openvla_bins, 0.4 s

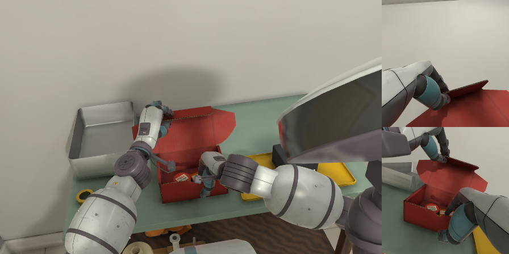R 37 177 1121, -24 66 71, -9 -74 67, 28, tips 22 25 154, 22 92 155, 8 54 92. L -73 -33 1144, 35 -18 92, 13 98 14, 0, tips 21 -48 152, 28 -64 155, 7 -67 153. Base. Camera 883, -7 -80 -60

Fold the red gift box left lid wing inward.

128 128 128 128 128 128 58 128 128 128 128 128 128 128 128 128 132 134 89 103 132 126 0 128 128 128 128 128 128 128 128 128 128 128 128
